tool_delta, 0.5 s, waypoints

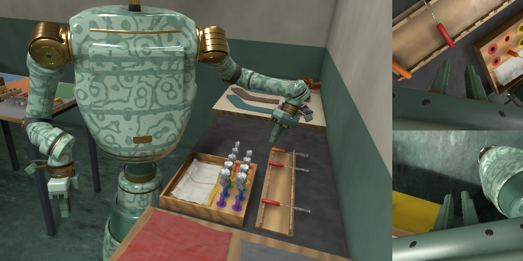R -352 600 671, 2 99 -13, -18 13 97, 15. L 342 525 1038, -31 93 -20, -81 -37 -45, 26. Base. Camera 646, 2 43 90, 100 -5 0

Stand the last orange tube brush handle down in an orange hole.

R500500500 L474423490510468443500 B500500500
